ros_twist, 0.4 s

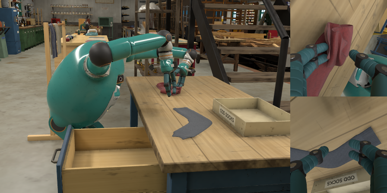R 451 -353 930, 16 -5 -99, 17 98 -2, 36, tips 0 -27 146, 12 26 147, -12 26 147. L 461 88 868, -40 -59 -70, -40 -58 71, 38, tips 0 28 145, 12 -27 146, -12 -27 147. Base. Camera 484 -1645 1240, -11 96 -25, 99 12 2

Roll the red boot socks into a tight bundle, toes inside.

right_twist: {linear: {x: 0.000, y: 0.000, z: 0.000}, angular: {x: 0.00, y: 0.00, z: 0.00}}
right_gripper: {position: 0.037}
right_thumb: {thumb_x: 0.000, thumb_y: 0.000, thumb_z: 0.000}
right_index: {index_x: 0.000, index_y: 0.000, index_z: 0.000}
right_middle: {middle_x: 0.000, middle_y: 0.000, middle_z: 0.000}
left_twist: {linear: {x: 0.020, y: 0.025, z: 0.010}, angular: {x: 0.07, y: -0.04, z: 0.00}}
left_gripper: {position: 0.040}
left_thumb: {thumb_x: 0.000, thumb_y: -0.006, thumb_z: 0.000}
left_index: {index_x: 0.000, index_y: 0.003, index_z: -0.001}
left_middle: {middle_x: 0.000, middle_y: 0.003, middle_z: -0.001}
cmd_vel: {linear: {x: 0.000, y: 0.000}, angular: {z: 0.000}}
